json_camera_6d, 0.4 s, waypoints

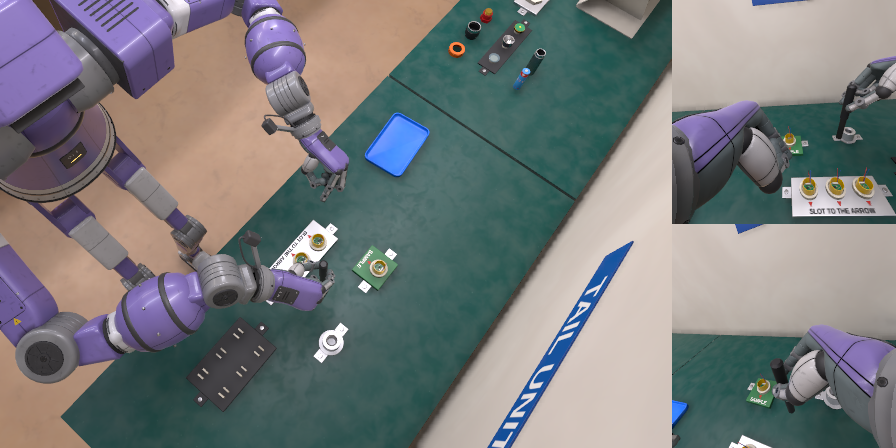R -25 91 974, 39 -26 89, 81 56 -19, 5, tips 15 32 124, 16 59 126, 7 44 65, -10 42 58. L -27 -60 1056, -13 79 60, -92 -32 22, 0, tips 21 -44 81, 17 -48 125, 6 -43 75, -10 -40 66. Base. Camera 1128, 5 -37 -93
{"right": {"position": [-0.025, 0.091, 0.974], "rotation": [0.444, -0.789, -0.425, 0.809, 0.557, -0.189], "gripper": 0.005, "thumb": [0.015, 0.032, 0.124], "index": [0.016, 0.059, 0.126], "middle": [0.007, 0.044, 0.065], "ring": [-0.010, 0.042, 0.058]}, "left": {"position": [-0.027, -0.060, 1.056], "rotation": [-0.363, 0.526, -0.769, -0.923, -0.317, 0.219], "gripper": 0.000, "thumb": [0.021, -0.044, 0.081], "index": [0.017, -0.048, 0.125], "middle": [0.006, -0.043, 0.075], "ring": [-0.010, -0.040, 0.066]}, "base": [0.000, 0.000, 0.000]}

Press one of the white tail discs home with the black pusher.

{"right": {"position": [-0.046, 0.007, 1.011], "rotation": [0.398, -0.818, -0.416, 0.855, 0.495, -0.154], "gripper": 0.000, "thumb": [0.015, 0.035, 0.123], "index": [0.016, 0.056, 0.125], "middle": [0.007, 0.044, 0.067], "ring": [-0.010, 0.042, 0.059]}, "left": {"position": [-0.007, -0.077, 1.028], "rotation": [-0.559, 0.537, -0.632, -0.829, -0.369, 0.420], "gripper": 0.000, "thumb": [0.021, -0.044, 0.081], "index": [0.017, -0.048, 0.125], "middle": [0.006, -0.043, 0.075], "ring": [-0.010, -0.040, 0.066]}, "base": [0.000, 0.000, 0.000]}
